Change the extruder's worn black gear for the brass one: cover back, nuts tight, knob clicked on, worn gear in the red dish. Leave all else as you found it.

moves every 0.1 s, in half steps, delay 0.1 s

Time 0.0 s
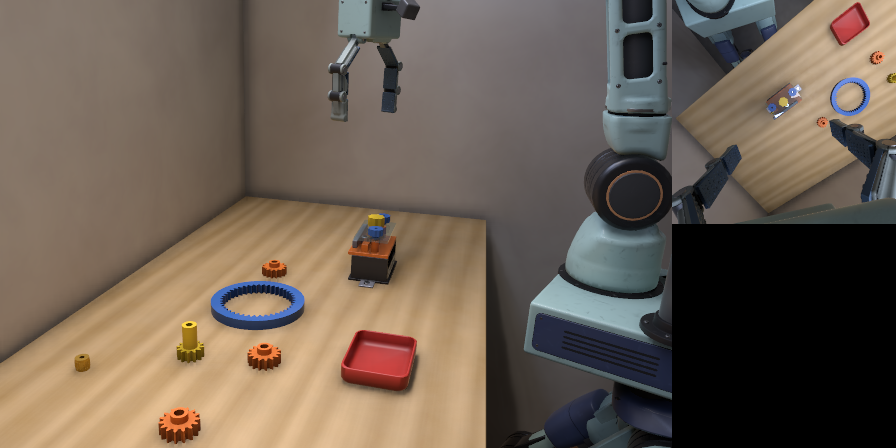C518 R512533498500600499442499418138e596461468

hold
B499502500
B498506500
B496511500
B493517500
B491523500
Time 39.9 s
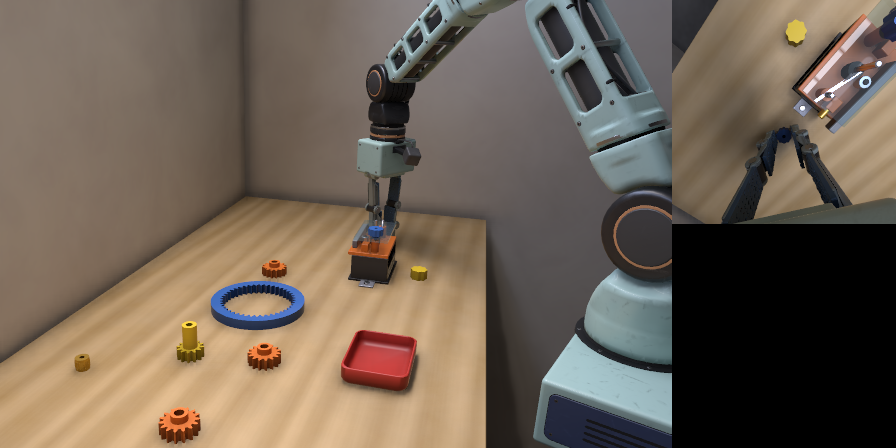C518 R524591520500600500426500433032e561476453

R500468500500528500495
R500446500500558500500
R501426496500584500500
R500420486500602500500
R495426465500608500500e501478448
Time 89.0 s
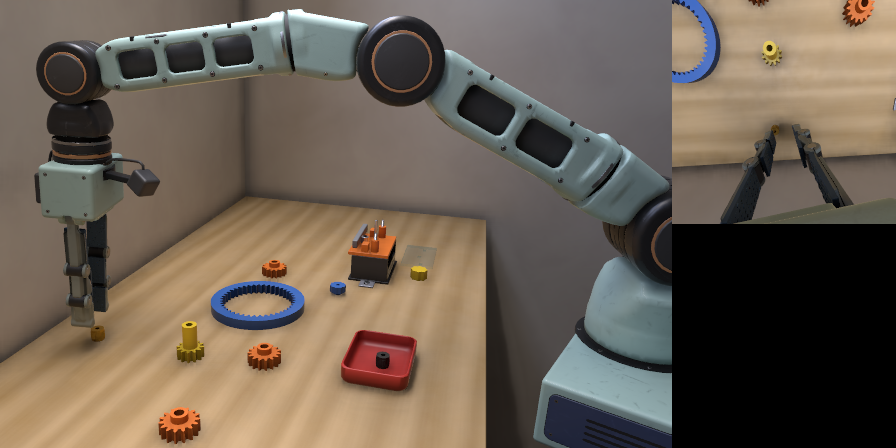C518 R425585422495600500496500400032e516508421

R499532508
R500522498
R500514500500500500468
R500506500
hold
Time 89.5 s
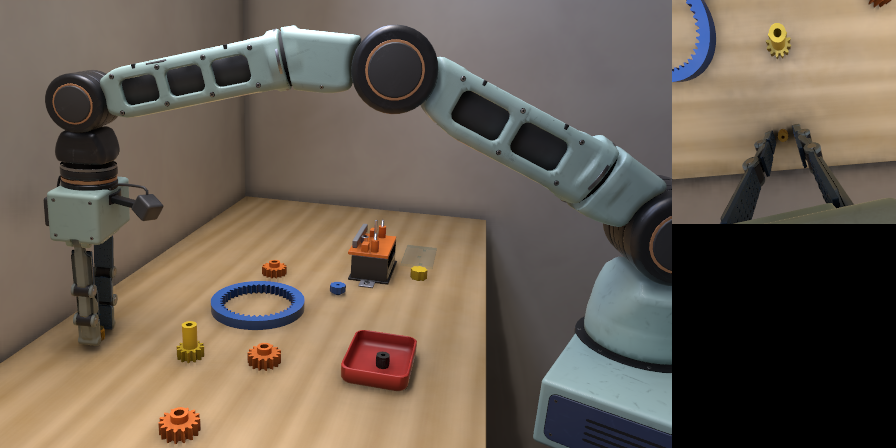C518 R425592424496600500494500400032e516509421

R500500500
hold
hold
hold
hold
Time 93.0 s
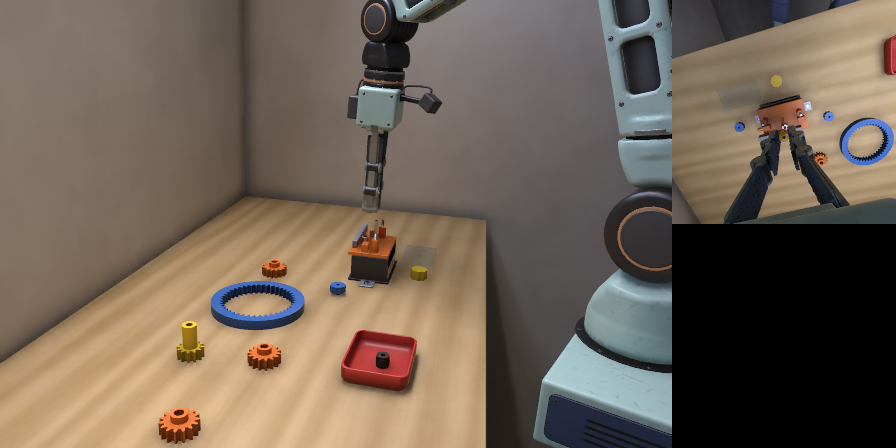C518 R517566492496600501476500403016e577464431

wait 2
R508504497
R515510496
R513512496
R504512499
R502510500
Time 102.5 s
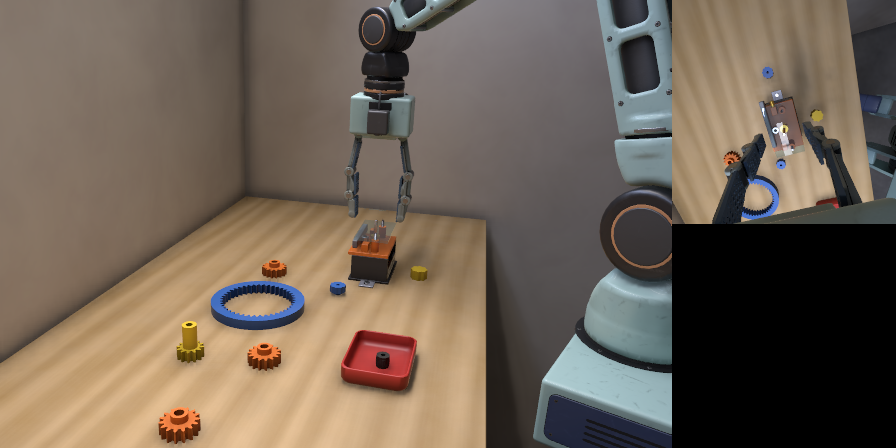C518 R519568492500600500597501477063e578464435

R513490579500482500500
R516502591500480500500
R518522591500478500500
R515540583500478500500
R510558556500484500500
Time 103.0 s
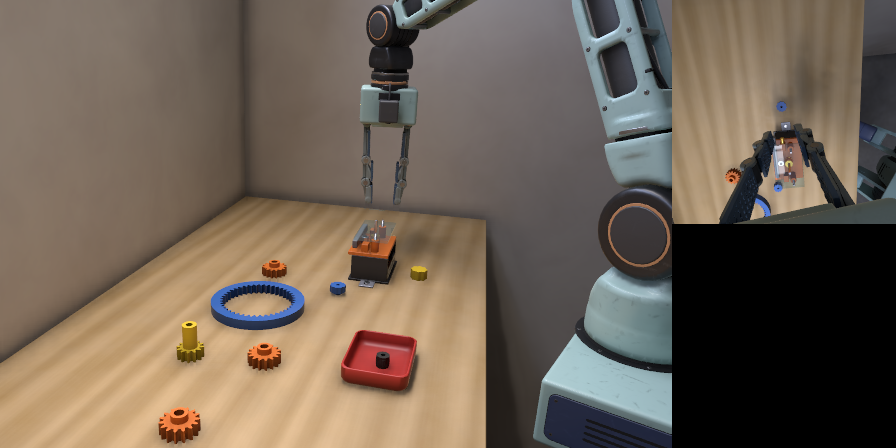C518 R524570516500600499600500497037e573470449

R506570531502488500500
R501558510e484512516
R500536502502498500500
R498516498
hold
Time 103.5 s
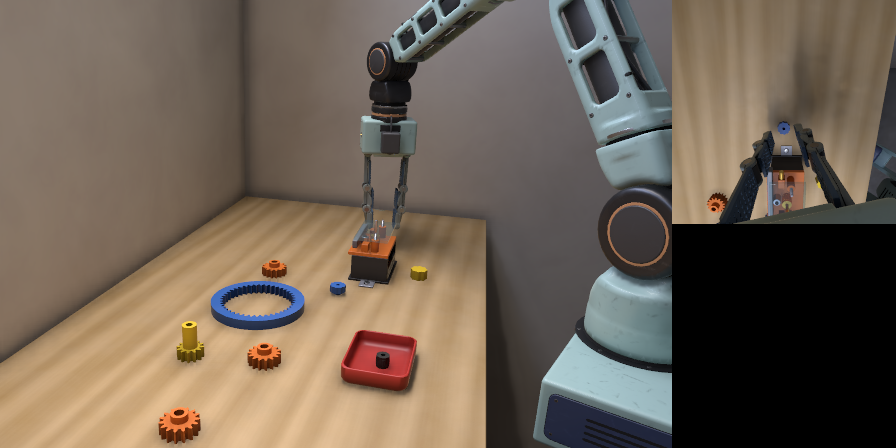C518 R524583520500600500600500503037e570474455

hold
R500500500
hold
R500510500
R498528500
R498538500
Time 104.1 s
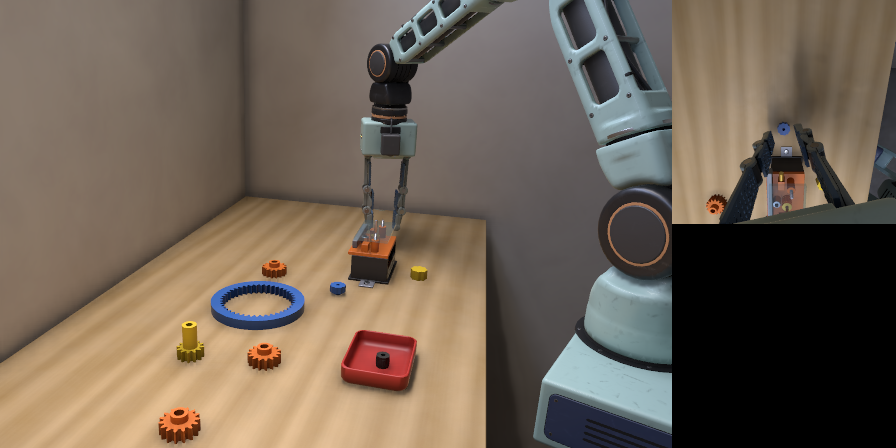C518 R524584520500600500600500503037e570474456

R498532500
R500520500
R500512500
R500506500500500500463
R500504500
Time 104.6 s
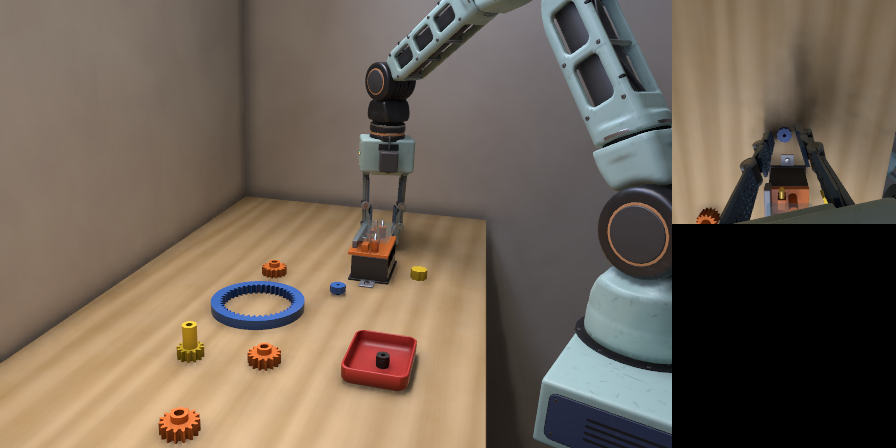C518 R524591520500600500600500503037e568476458

hold
hold
hold
hold
hold
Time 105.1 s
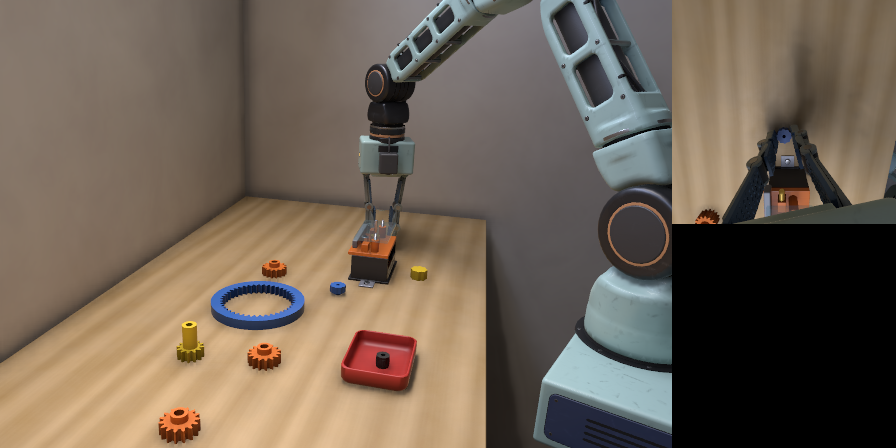C518 R524591520500600500600500503024e568476458

R500472500
R500440498500498500500
R501414494500492500500
R500406482500484500500
R498418453500476500500
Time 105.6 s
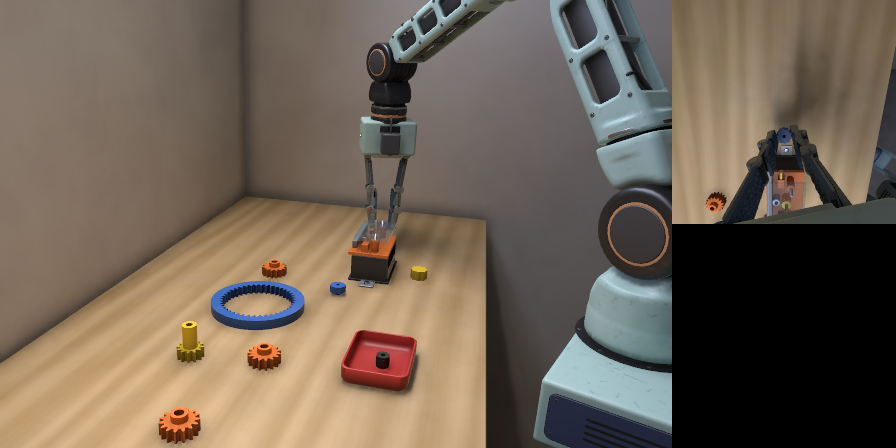C518 R524580519500600500600500505024e571473454

R496440425500472498500
R496470413500476498500
R497492421498484500500
R499504445498492500500
R500508470
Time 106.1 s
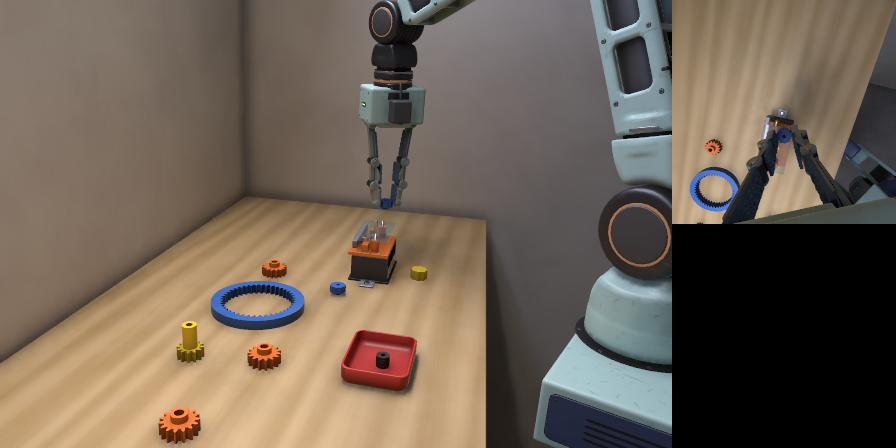C518 R523566499499600501596500527024e579464437

R500506488
R498502498498500500500
hold
R500500500
hold
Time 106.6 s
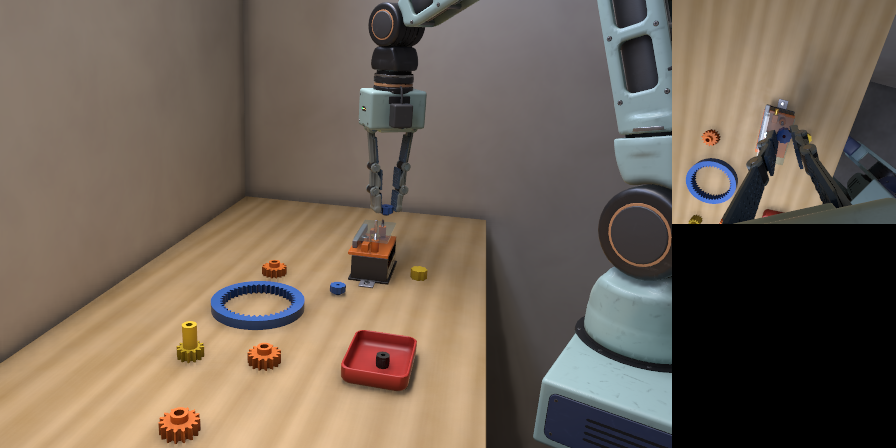C518 R523567497500600500596500527024e579464437

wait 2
R497506510
R494512517
R496512516
R499510508
R500508502
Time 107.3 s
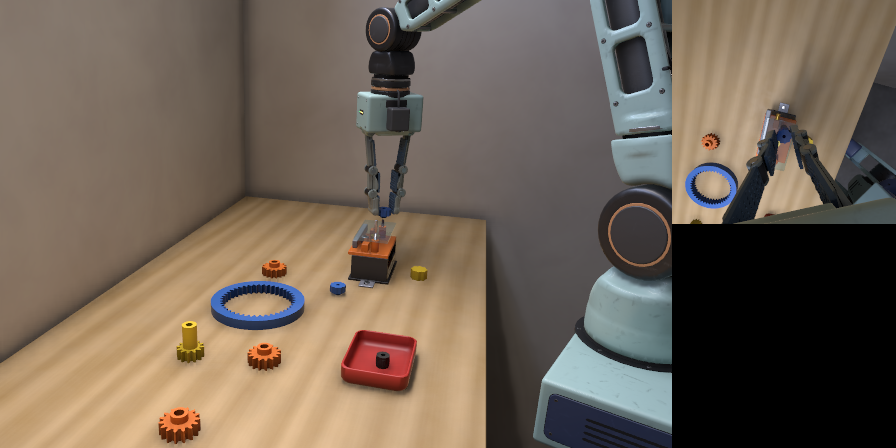C518 R522569499500600500596500527024e578465439

R500508500
R500508500
R500510500500506500500
R500508500500544500500
R500502498500586500500
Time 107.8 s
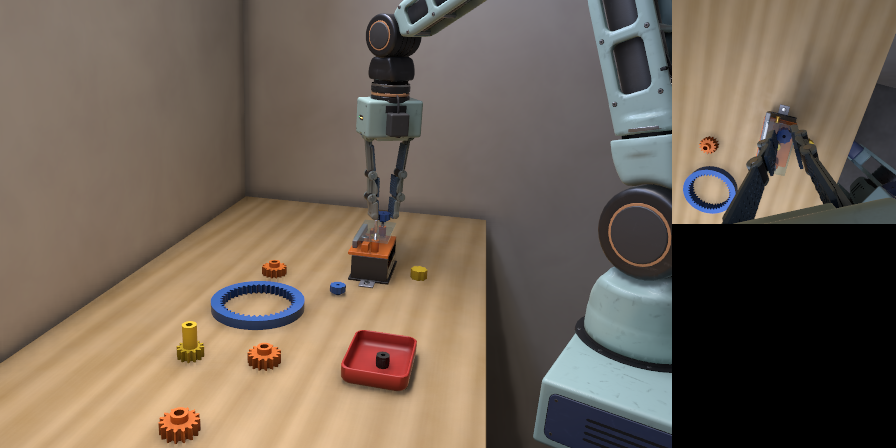C518 R522572500500600500598500521024e577466440

R500502498500608500500
R500504498500610500500
R500504498500612500500
R500504498500612500500
R498504498500612500500
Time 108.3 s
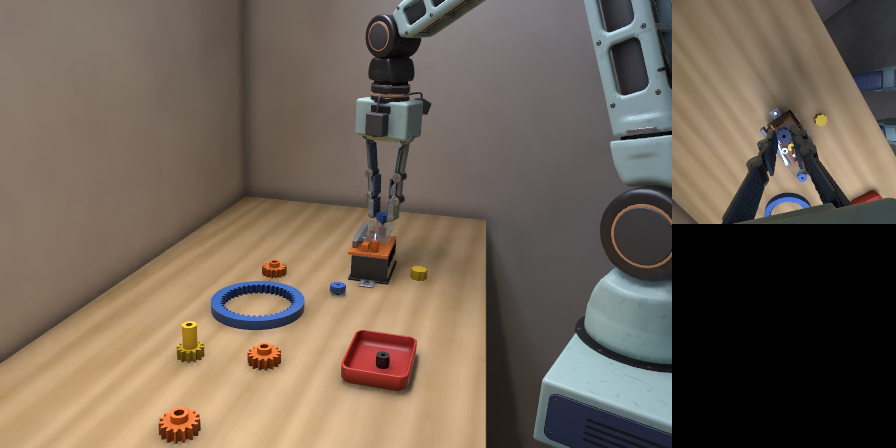C518 R522572500500600500571500429024e575466439

R498504498502610500500
R498504498502610500500
R498504498502610500500
R498504498500610502500
R498504498502610502500
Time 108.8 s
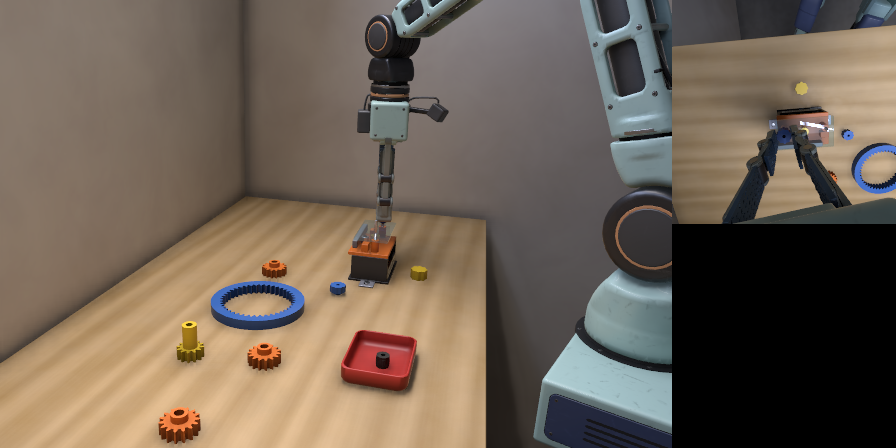C518 R522572500501600500484500401024e573466437

R498504498502612500500
R498504498500610500500
R498504500500610500500
R498504498500610500500
R500504498500610500500e484502488
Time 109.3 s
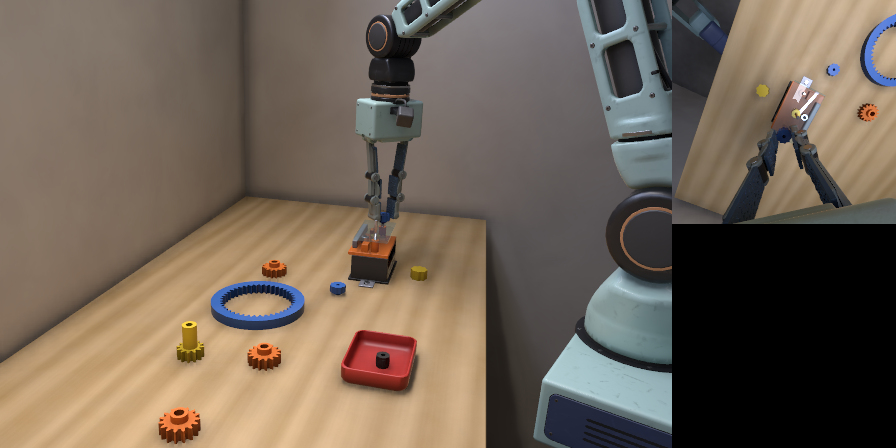C518 R522572500500600500407500464024e571466435

R500504498500612500500
R500504498500612500500
R500504498500610500500
R500504498500610500500
R500504498500612500500
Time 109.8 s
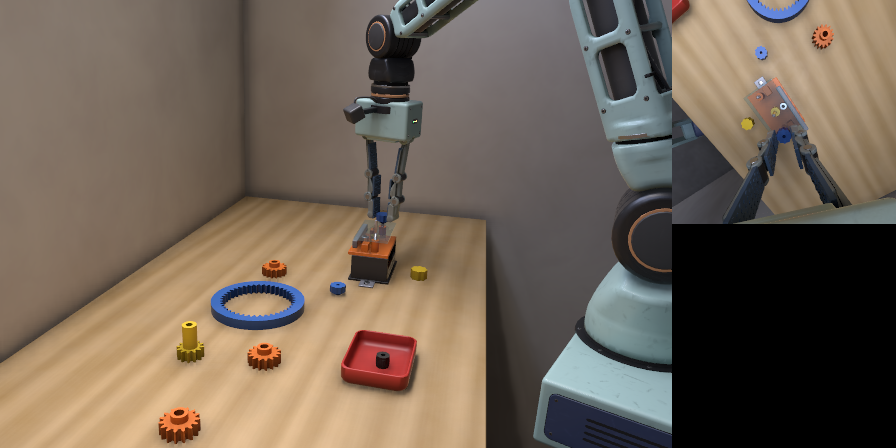C518 R522572500500600500422500562024e568466433

R500504498500612500500
R500504498500610500500
R500504498500610500500
R500504498500602500500
R500504498500564500500
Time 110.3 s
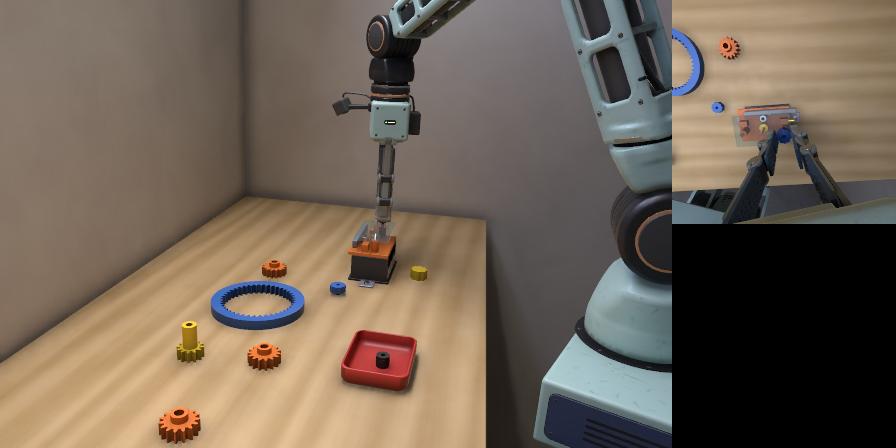C518 R522572500500600500524500597024e564467430

hold
hold
hold
R501504496500478498510
R501504496500452498508
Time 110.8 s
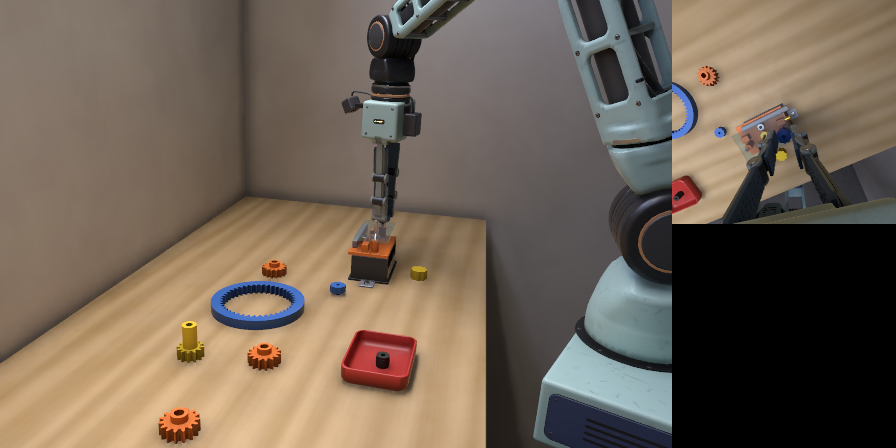C518 R522571500499600500540500592024e563467430

R500504498500424500500
R500500502500402502500
R500500500500392500500
R500498500500390500500
R500498500500388500500
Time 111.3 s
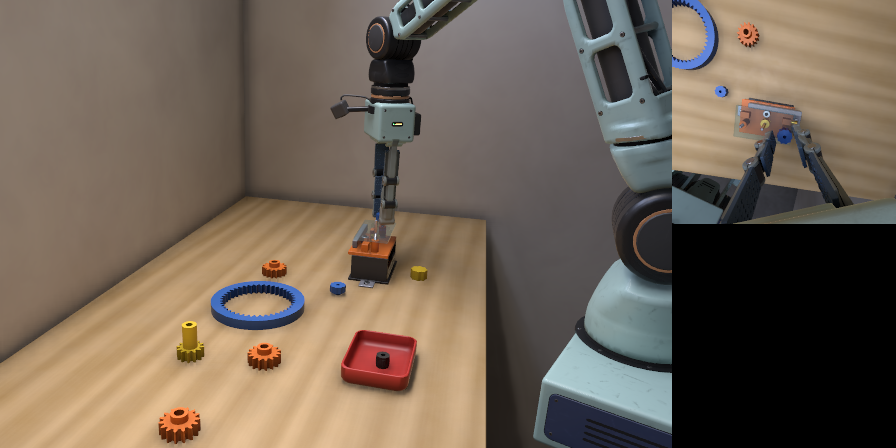C518 R522572499500600500460500592032e567467432

R500500500500388500500
R500500500498390500500
R500500500498390500500
R500500500500390500500
R500500500500390500500
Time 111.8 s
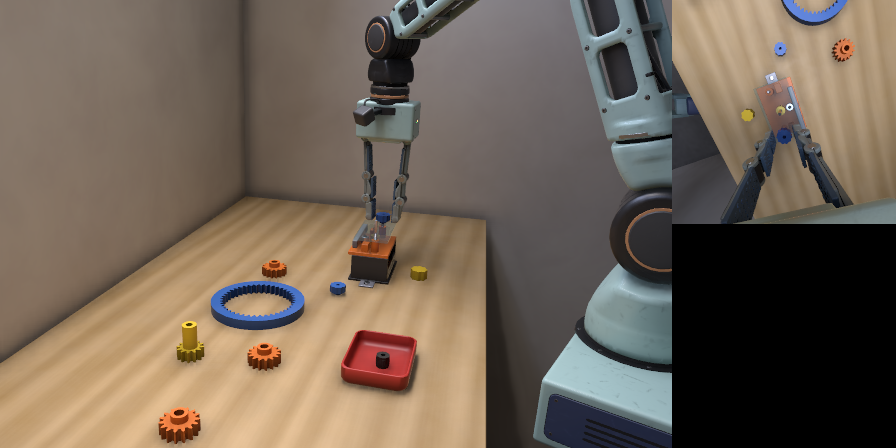C518 R522572499500600500402500521032e569466434

R500500500500390500500
R500500500500390500500
R500498500500390500500
R500500500498390500500
R500500500498390500500
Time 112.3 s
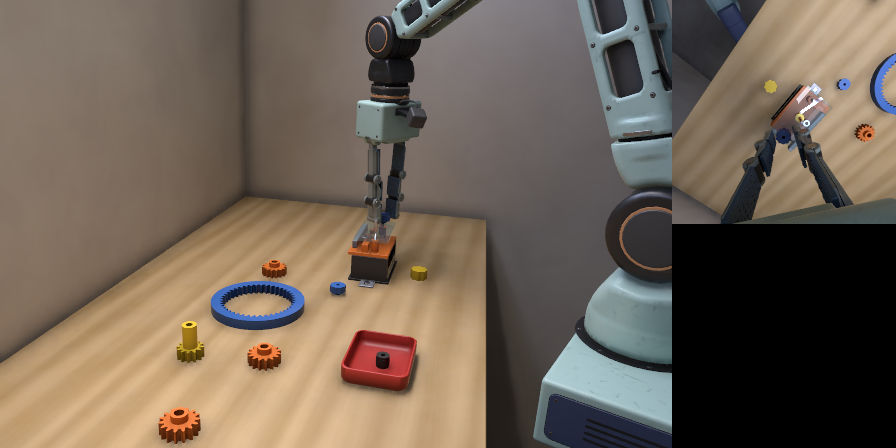C518 R522572499500600500440500420032e572466436

R500500500500388500500
R500500500500388500500
R500500500500390500500
R500500502500390500500
R500500500500388500500
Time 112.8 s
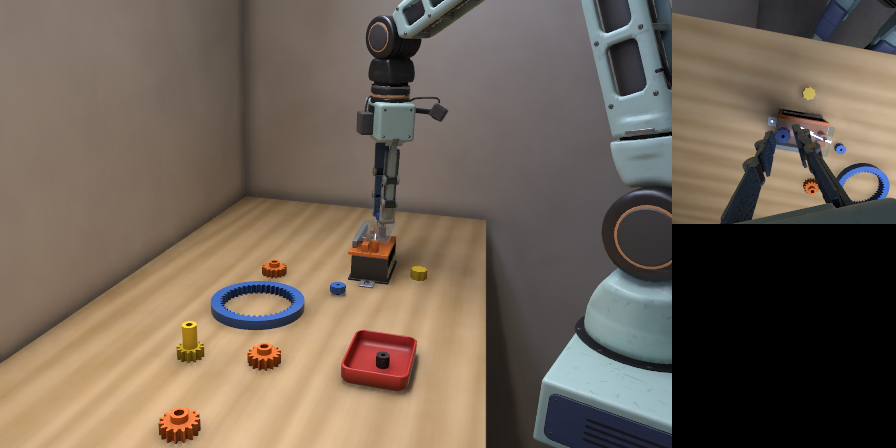C518 R522572499500600500539500408032e575466438

R500500500500388498500
R500500500500388498500
R500500500500390500500
R500500500498394500500
R500500500498414500500
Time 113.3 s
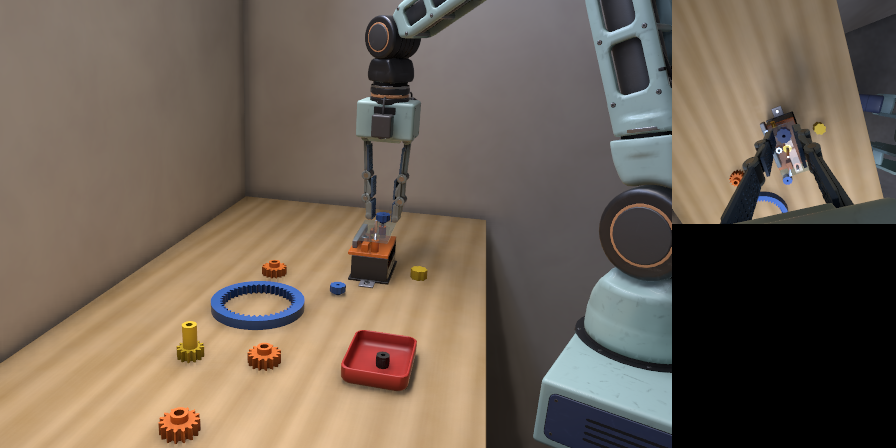C518 R522572499500600500599500488032e577466440

R500500500500442500468
R500500500500468500500
R500500500500494500500
R500500500500542500500
R500500500502586500500
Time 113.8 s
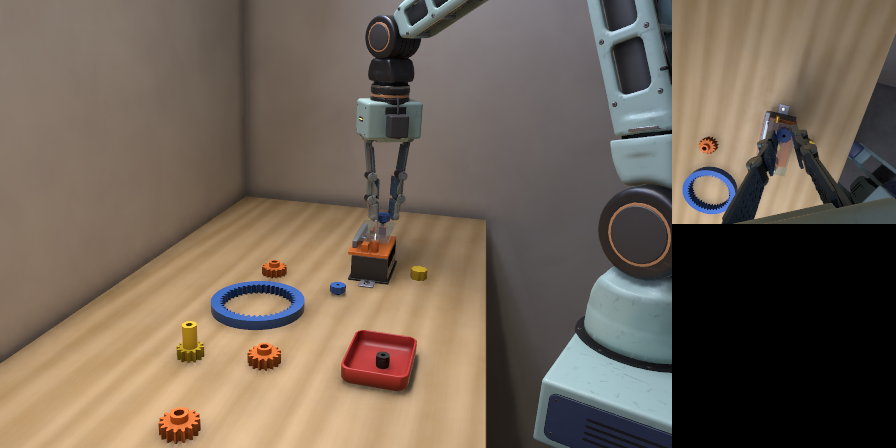C518 R522572499500600500598500521024e577466440

R500500500502606500500
R500500500500610500500
R500500500500610502500
R500500500500612502500
R500500500500612500500
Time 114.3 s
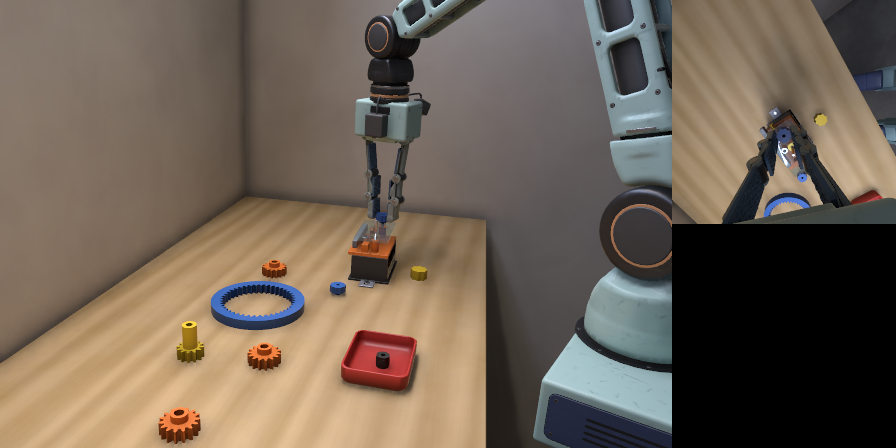C518 R522572499500600500578500437024e575466439

R500500500502610500500
R500500500502610500500
R500500500502610500500
R500500498502612500500
R500500498502610500500
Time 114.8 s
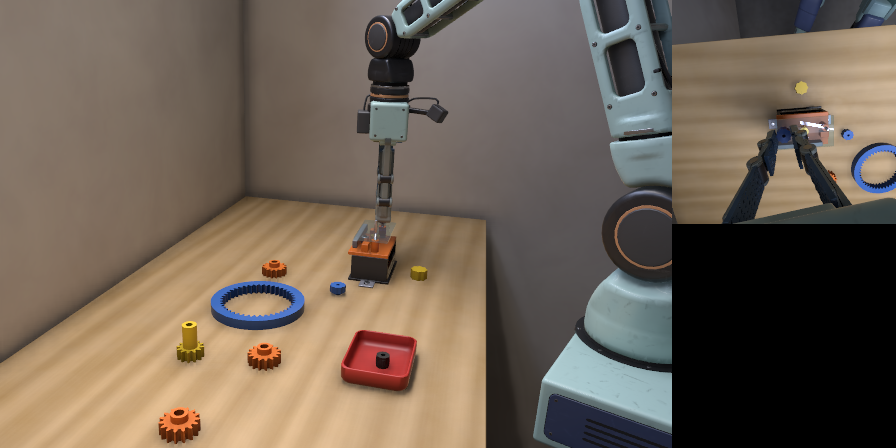C518 R522572500500600500484500401024e573466437

R500500498502610500500
R500500498500610500500
R500500498500612500500e486502488
R500500498500610498500
R500500498500610498500
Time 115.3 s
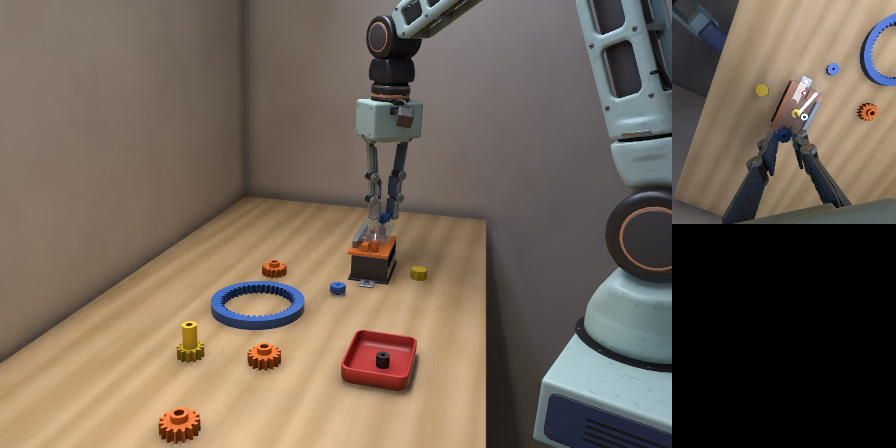C518 R522572500500600500403500474024e570466435

R500502498500610500500
R500502498500610500500
R498502498500610500500
R498502498500612500500
R498502498500612500500
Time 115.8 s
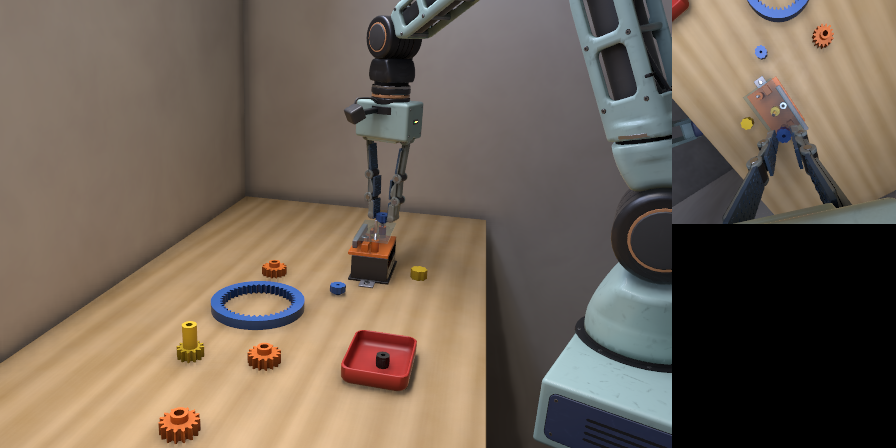C518 R522572500500600500429500570024e567466433

R498502498500610500500
R498502498500608500500
R498502498500608500500
R498502498500602500500
R498502498500564500500
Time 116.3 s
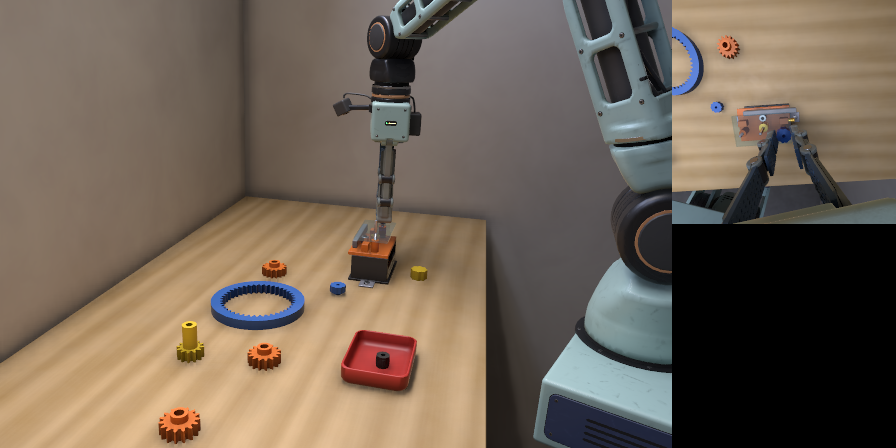C518 R523572500500600500514500599024e565467431

R498502500500522500500
hold
R498502500500500500500
hold
R498502500500496500510
R498502500500478500508
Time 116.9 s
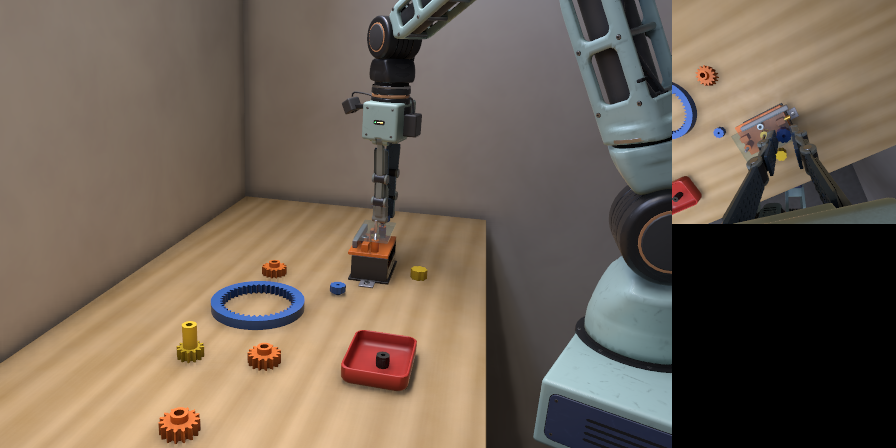C518 R522572500500600500542500591024e564467430

R500502500500454500500
R502500500500424500500
R500498500500400500500
R500498500500392500500
R500500500500390500500
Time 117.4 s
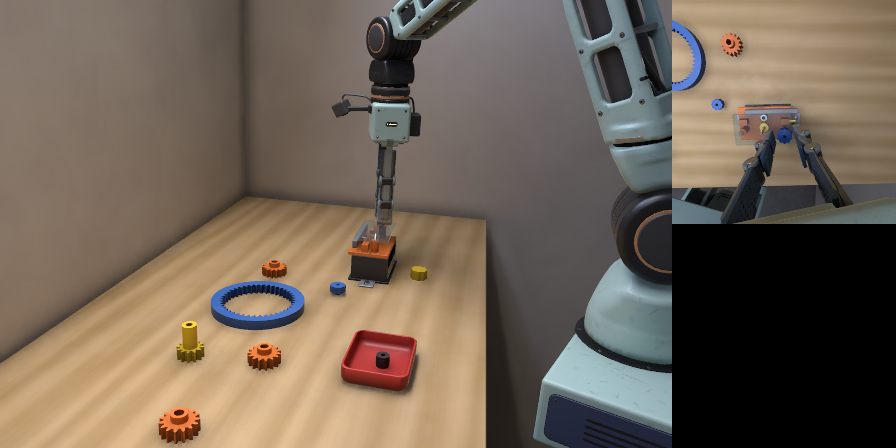C518 R522572499500600500489500599032e566467431

R500500500500388500500
R500500500498388500500
R500500500498390500500
R500500502500390500500
R500500500500390500500
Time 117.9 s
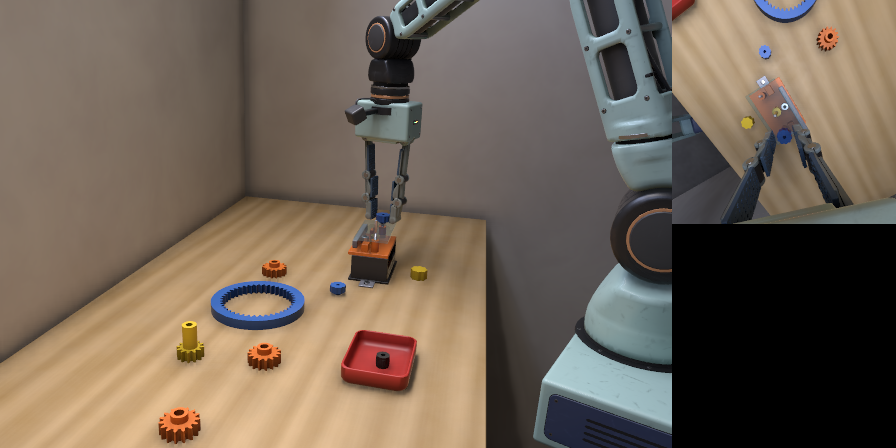C518 R522572499500600500409500541032e569466434

R500500500500390500500
R500500500500390500500
R500498500500390500500
R500500500500390500500
R500500500498390500500
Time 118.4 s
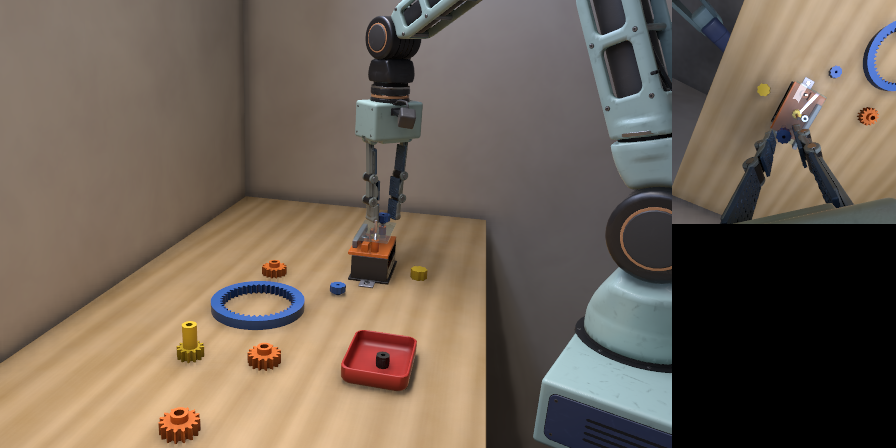C518 R522572499500600500419500442032e572466436

R500500500498390500500
R500500500500390500500
R500500500500390500500
R500500500500390500500
R500500502500390500500
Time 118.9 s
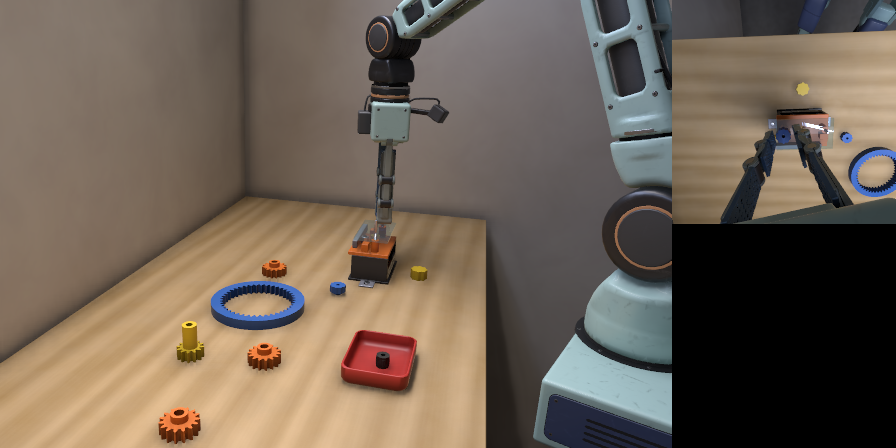C518 R522572499500600500509500400032e574466438

R500500500500390500500
R500500500500390500500
R500500500500390500500
R500500500500390500500
R500500500500394500500
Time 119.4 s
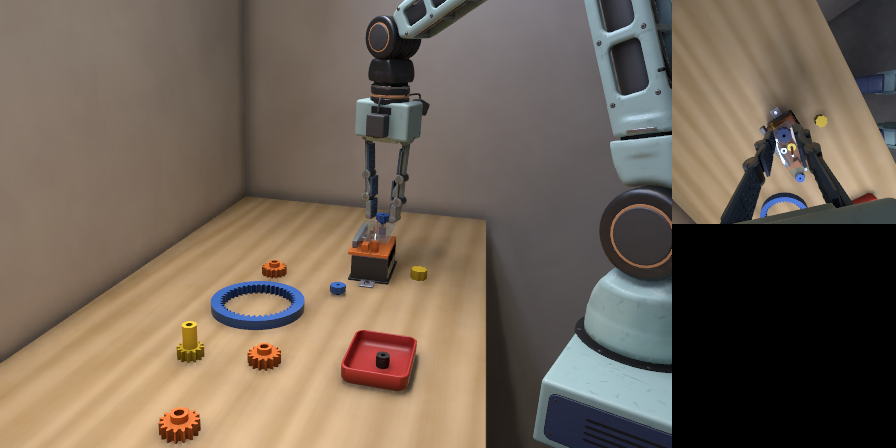C518 R522572499500600500591500458032e576466439

R500500500500416500500
R500500500500442500468
R500500500500466500500
R502500500500494500500
R500500500500542500500
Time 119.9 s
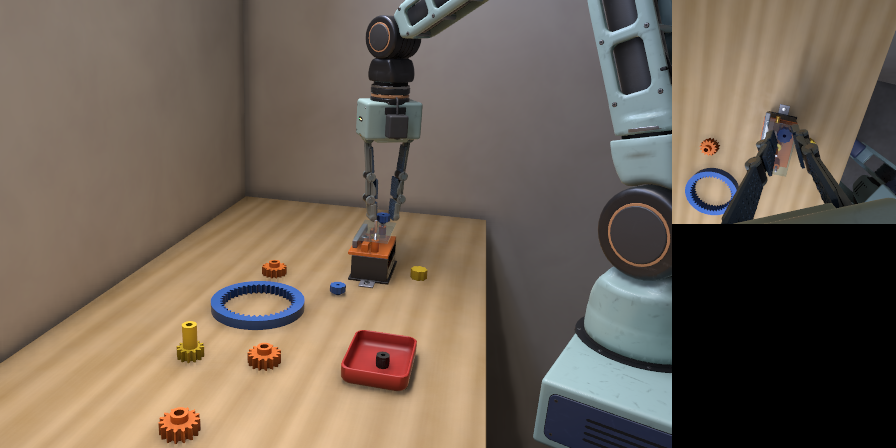C518 R522572499500600500597500526024e578466440

R500500500500586500500
R500500500500606500500
R500500500500610500500
R500500500502610500500
R500500500502610500500
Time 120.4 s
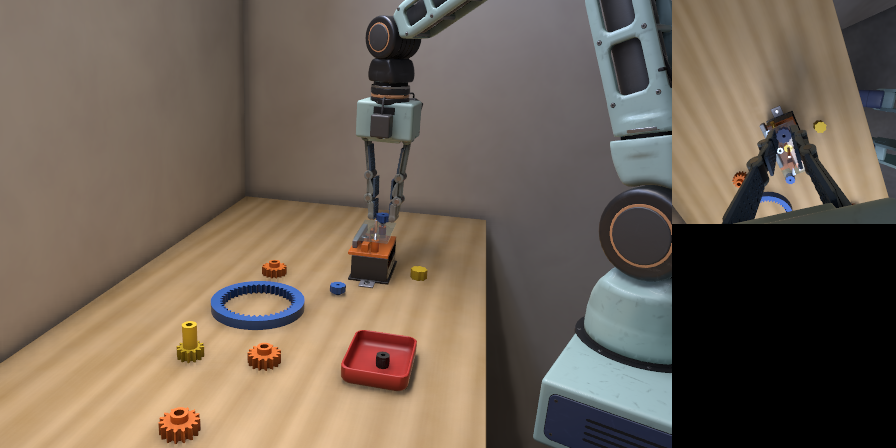C518 R522572500500600500589500454023e576466439

R500500500500612500500
R500500500500612500500
R500500500502610500500
R500500500502612500500
R500500500502610500500
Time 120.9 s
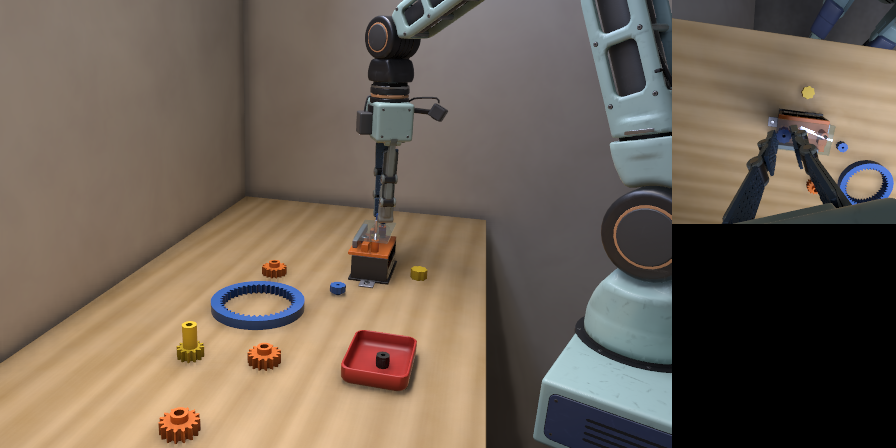C518 R522572500500600500505500400023e574466438

R500500498502610500500
R500502498502612500500e487500488
R500502498500612500500
R500502498500612500500
R500502498500610500500
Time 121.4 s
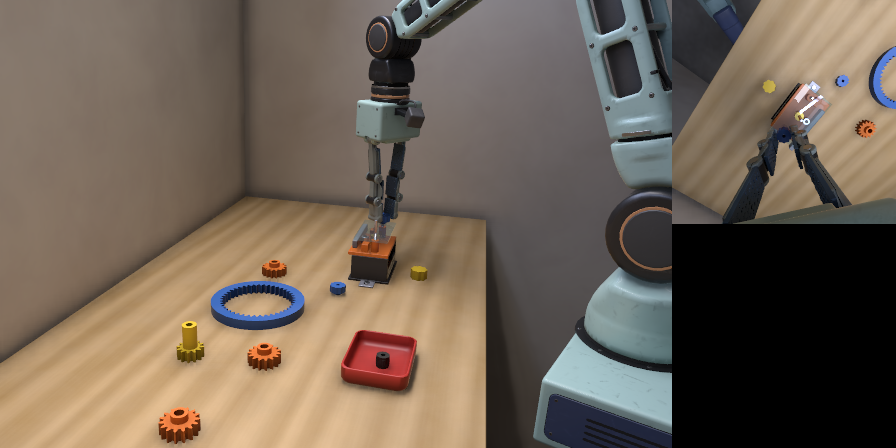C518 R522572500500600500411500455023e571466435

R500502498500610500500
R500502498500610500500
R500502498500610500500
R500502498500610500500
R500502498500612500500
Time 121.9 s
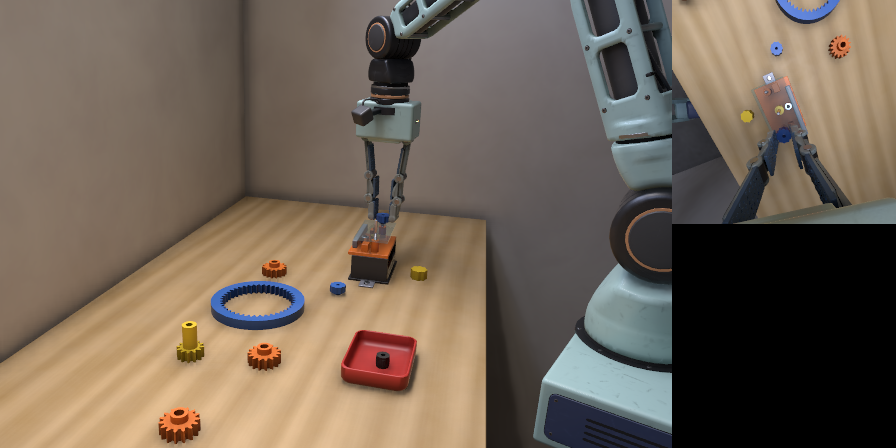C518 R522572500500600500416500554023e568466433

R500502498500612500500
R500502498500610500500
R500502498500610500500
R500502498500610500500e482504485
R500502498500602500500
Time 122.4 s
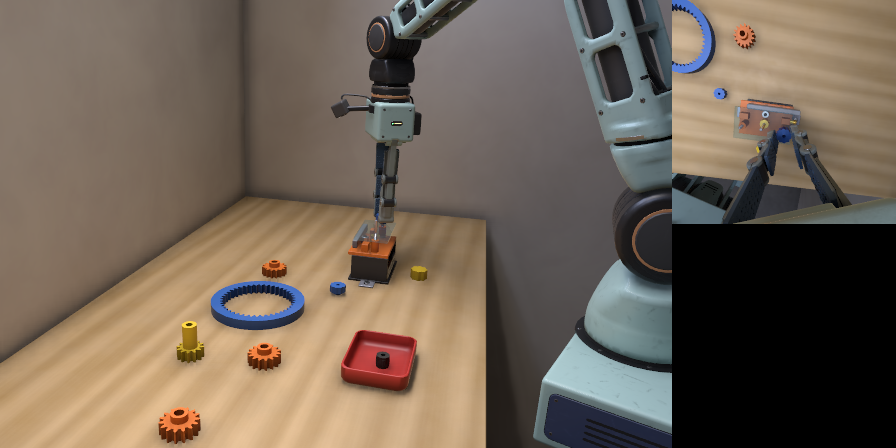C518 R522572500500600500494500600023e566467432

R500502498500564498500
R500502500500524498500
hold
hold
R500502498500478500510
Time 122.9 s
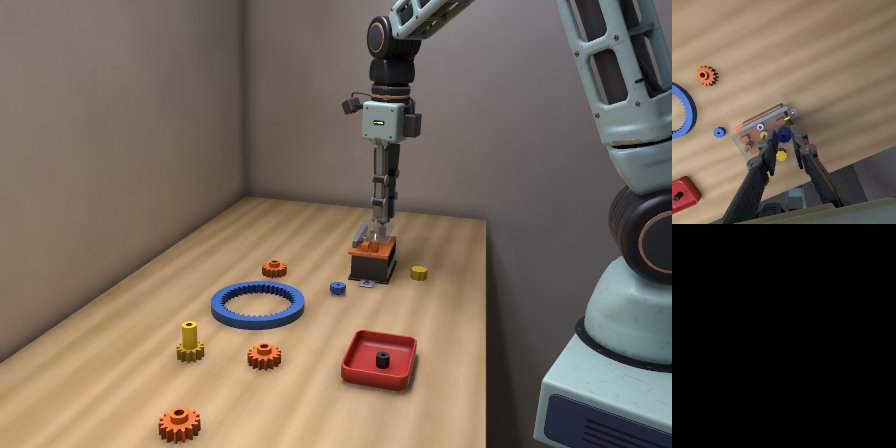C518 R522572500500600500542500591023e563467430

R500502498500452500509
R498502500500424500500
R500500502500402500500
R500498502500390500500
R500498500500390500500
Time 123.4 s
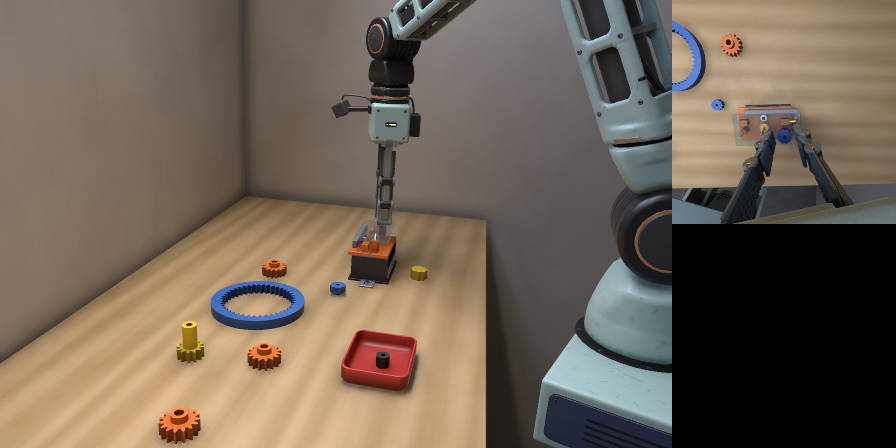C518 R522572500500600500480500598032e566467432

R500500500500390500500
R500500500500388500500
R500500500500388500500
R500500500500390500500
R500500500500390500500
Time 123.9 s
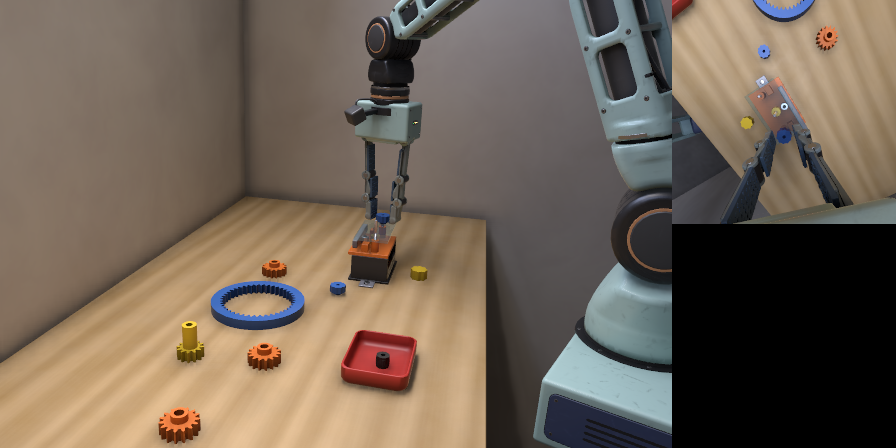C518 R522572500500600500409500541032e569466433

R500500500498390500500
R500500500498388500500
R500500500500390500500
R500498500500390500500
R500500500500390500500
